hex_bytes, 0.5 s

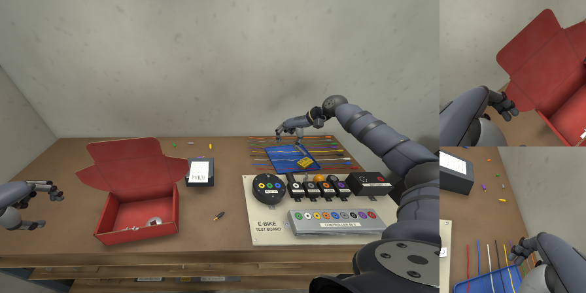R 292 451 569, -1 100 0, -80 -1 60, 52, tips 15 13 124, 24 80 125, 7 80 125, -10 40 66, -22 39 60. L -415 376 211, 1 97 26, -5 26 -96, 44, tips 15 -17 124, 23 -76 125, 6 -77 126, -10 -40 67, -22 -39 59. Base. Head -22 40. Camera 1428, 0 64 77, 100 0 0

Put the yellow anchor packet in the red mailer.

41A3619048007FCB3074380080080080080080080080080080080080080080080080080080080080080089E800800800800800800800800800800800800800800800800800800800800
